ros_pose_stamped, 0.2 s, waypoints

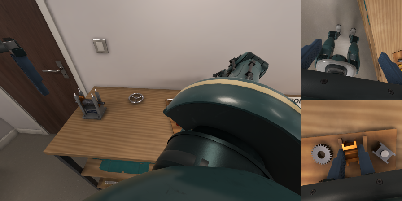R 112 -830 43, 19 -18 -97, -68 -73 0, 24. L 351 -32 445, 0 0 -100, 0 -100 0, 110. Base. Head -54 41. Camera 78 -68 571, 44 -61 -66, -81 -58 0
right_pose: {position: {x: 0.1117, y: -0.8304, z: 0.0432}, orientation: {x: 0.922, y: -0.365, z: 0.122, w: 0.049}}
right_gripper: {position: 0.0238}
left_pose: {position: {x: 0.3509, y: -0.0318, z: 0.4447}, orientation: {x: 1.000, y: 0.000, z: 0.000, w: 0.000}}
left_gripper: {position: 0.1100}
base: {forward: 0.0000, left: 0.0000, turn_left: 0.000}
head: {pan: -0.947, tilt: 0.722}

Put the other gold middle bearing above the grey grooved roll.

right_pose: {position: {x: 0.1170, y: -0.8238, z: 0.0574}, orientation: {x: 0.921, y: -0.368, z: 0.117, w: 0.044}}
right_gripper: {position: 0.0087}
left_pose: {position: {x: 0.3509, y: -0.0319, z: 0.4444}, orientation: {x: 1.000, y: 0.000, z: 0.000, w: 0.000}}
base: {forward: 0.0005, left: 0.0003, turn_left: 0.000}
